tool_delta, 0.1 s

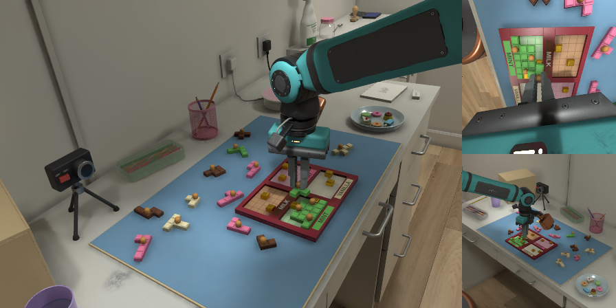R 101 456 655, 0 100 -1, -92 0 38, 10. Camera 527, -4 50 87, 100 9 0

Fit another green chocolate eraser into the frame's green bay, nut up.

R484497503500499485491
